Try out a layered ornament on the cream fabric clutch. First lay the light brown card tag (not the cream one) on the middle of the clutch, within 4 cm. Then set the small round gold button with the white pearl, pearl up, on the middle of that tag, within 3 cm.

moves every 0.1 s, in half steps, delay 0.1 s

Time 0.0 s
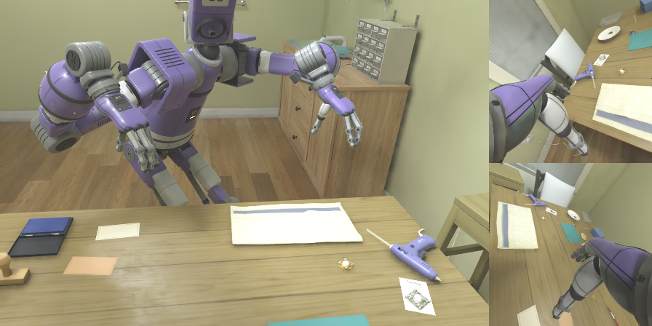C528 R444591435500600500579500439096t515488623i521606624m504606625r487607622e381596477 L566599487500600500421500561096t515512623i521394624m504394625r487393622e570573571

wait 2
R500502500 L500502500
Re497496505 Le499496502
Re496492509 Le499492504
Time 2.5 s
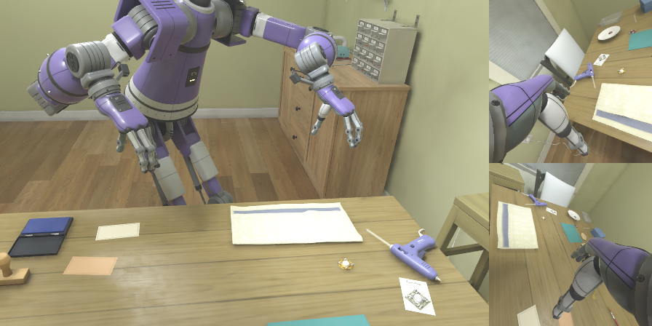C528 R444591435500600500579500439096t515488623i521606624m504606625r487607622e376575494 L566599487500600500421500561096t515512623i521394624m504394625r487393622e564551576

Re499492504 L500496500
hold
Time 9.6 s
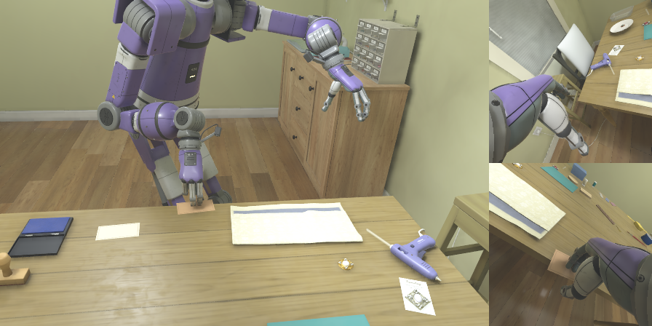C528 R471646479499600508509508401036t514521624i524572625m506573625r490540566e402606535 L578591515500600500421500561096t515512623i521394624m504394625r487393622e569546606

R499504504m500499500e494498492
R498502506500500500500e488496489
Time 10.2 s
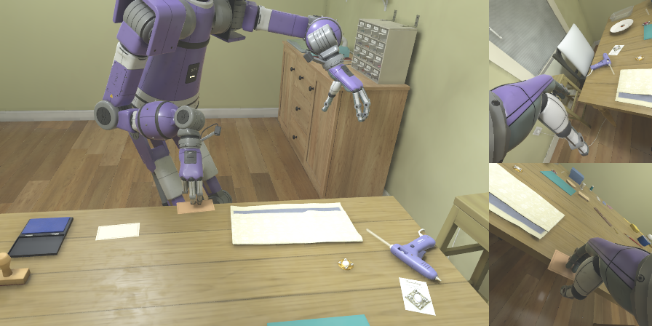C528 R471644480500600496510496401036t514521624i524572626m506572625r490540566e398604536 L578591515500600500421500561096t515512623i521394624m504394625r487393622e570546606

R501494504480494497500
R499498502
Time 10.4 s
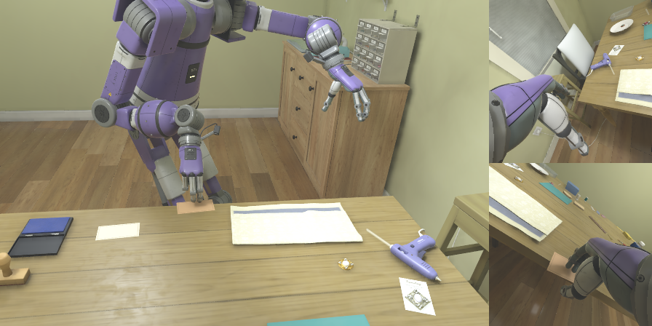C528 R471644480502599489512489401037t514521624i524572626m506572625r490540566e396603538 L578591515500600500421500561096t515512623i521394624m504394625r487393622e569546606

hold
hold
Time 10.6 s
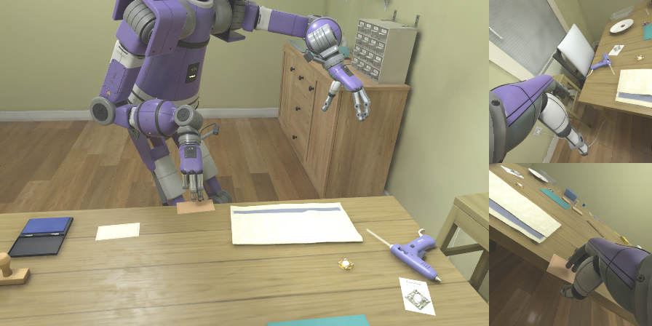C528 R471644480502599487512487402037t514521624i524572626m506573625r490540566e396602538 L578591515500600500421500561096t515512623i521394624m504394625r487393622e569546606

hold
Rt500497501i499505501m500496498
Rt500487502i497516502m499483487
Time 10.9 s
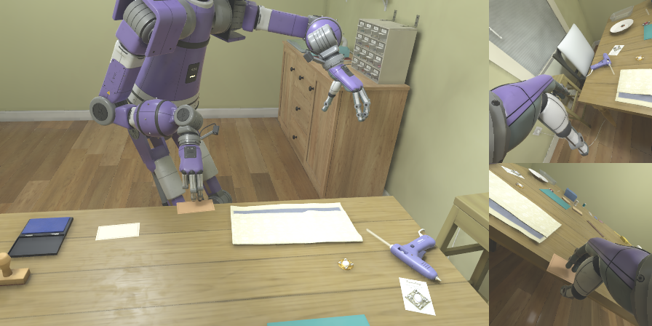C528 R471644480502599487512487402039t514519625i523575626m506570624r490540566e396602538 L578591515500600500421500561096t515512623i521394624m504394625r487393622e569546606

Rt500476500i495525500m499472467
Rt501472498i495524498m500477458
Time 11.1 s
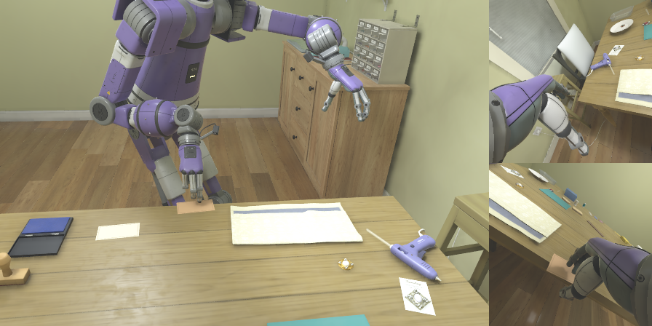C528 R471644480502599487512487402052t514504626i520593627m505549602r490540566e396602538 L578591515500600500421500561096t515512623i521394624m504394625r487393622e569546606

Rt501479497i494517496m501489465
Ri496509497m501497485
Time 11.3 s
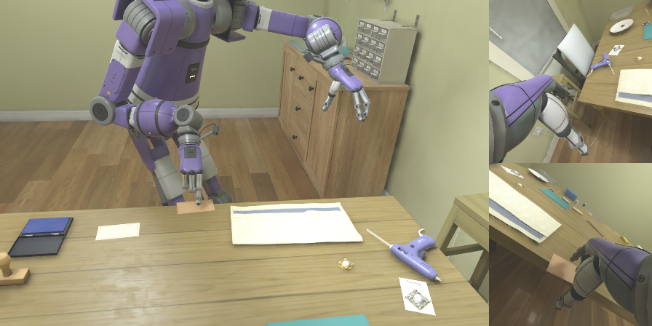C528 R471644480502599487512487402068t515490624i516603625m506543579r490540566e396602538 L578591515500600500421500561096t515512623i521394624m504394625r487393622e569546606

Rm500499494
Rm500500497
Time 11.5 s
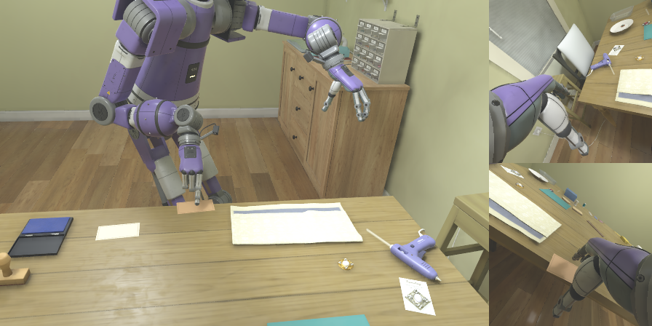C528 R471644480502599487512487402070t515488623i515603625m506543577r490540566e396602538 L578591515500600500421500561096t515512623i521394624m504394625r487393622e569546606

R500502500498500501500t500502501i500497501m500501497
R500504500494502500500t500508501i500491501
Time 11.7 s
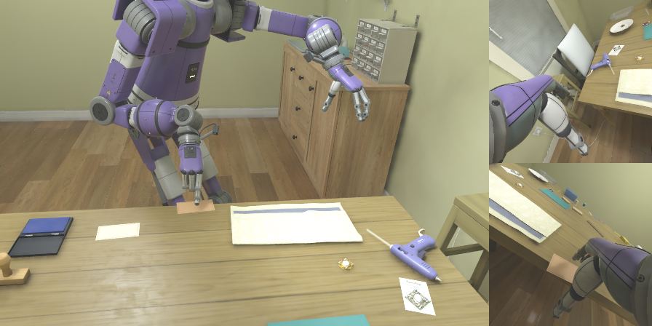C528 R471644480502599487512487402070t515488623i515602625m506543575r490540566e396602538 L578591515500600500421500561096t515512623i521394624m504394625r487393622e569546606

R500504500486502498500t500511501i500488500
R498508501478500496500t500513501i500490500
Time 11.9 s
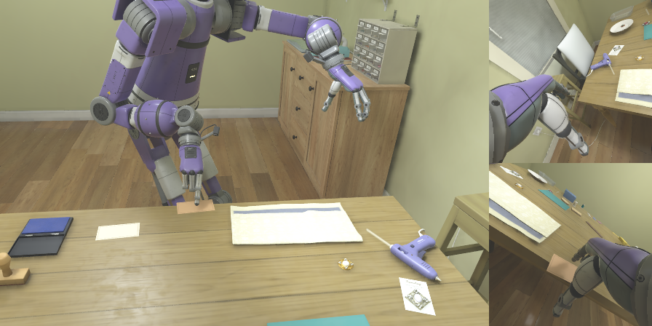C528 R471644480502598480512480403057t515496624i515592626m506544574r490540566e396602539 L578591515500600500421500561096t515512623i521394624m504394625r487393622e569546606

R497510503470500496500i500491499e483490510
R499514504466500495500i500488500e486492505
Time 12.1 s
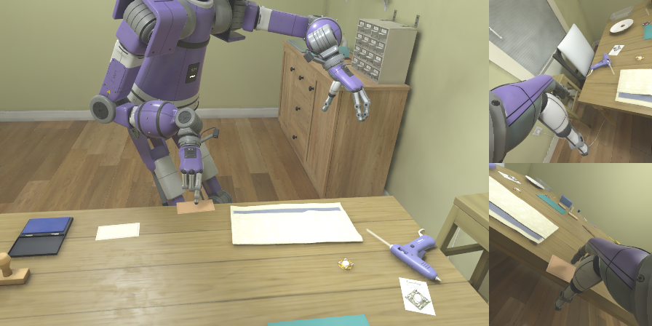C528 R471645480503596472511472405048t515503626i515588625m506544574r490540566e394601541 L578591515500600500421500561096t515512623i521394624m504394625r487393622e569546606

R499514502466500495500t500503498i500488500e490494499
R499512502466500495500t500508499i500488500e496496501
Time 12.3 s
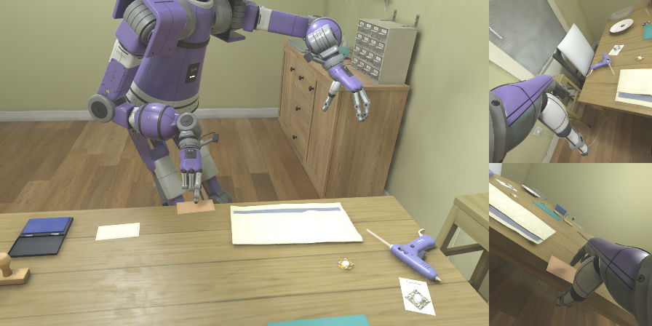C528 R471646480505592461511460409043t515504625i515580625m506544574r490540566e393600541 L578591515500600500421500561096t515512623i521394624m504394625r487393622e569546606

R500510500468500496500t500510500i500495500
R500508500474500497500t500511500i500496500
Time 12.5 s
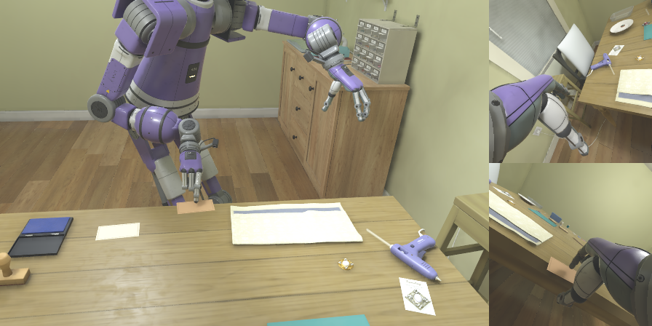C528 R471647480506586450510450414034t515510624i515574625m506544574r490540566e393600541 L578591515500600500421500561096t515512623i521394624m504394625r487393622e569546606

R501506496480500497500t500511500
R502506494484500498500t500502499i500495499
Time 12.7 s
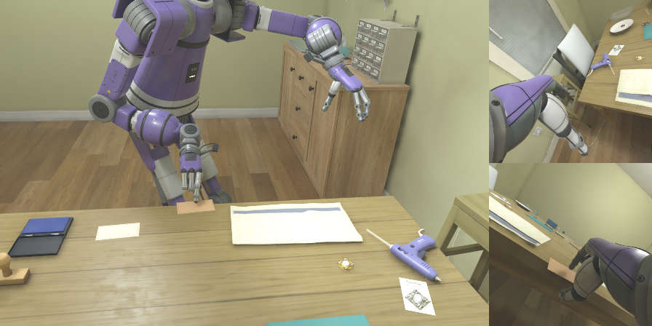C528 R471647479507582443510443418027t515517625i515574625m506544574r490540566e394601542 L578591515500600500421500561096t515512623i521394624m504394625r487393622e569546606

R500504494484500498500t501512498i502483497m500500497r500500498
R500504494484500498500t500502500i499500500m500500499r500500501
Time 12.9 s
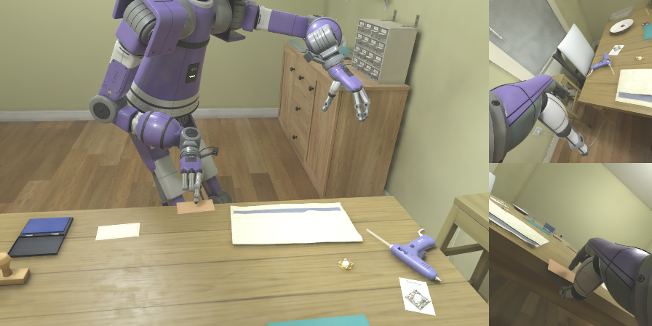C528 R471648478507578438509437423017t516522623i516564624m506544573r490540565e394601541 L578591515500600500421500561096t515512623i521394624m504394625r487393622e569546606

R500502492484500498500t500509499i500495499r500500499
R501502490484500498500t499498501i499509501m500500502r500500501
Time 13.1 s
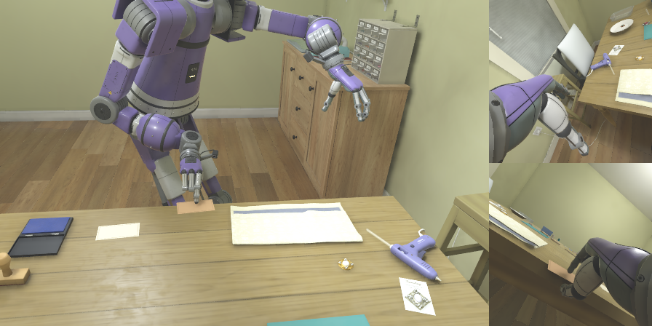C528 R471648477508575434509434426017t516523624i516567625m506544573r490540566e395602541 L578591515500600500421500561096t515512623i521394624m504394625r487393622e569546606

R502502492484500498500
R502502494484500498500i499506501
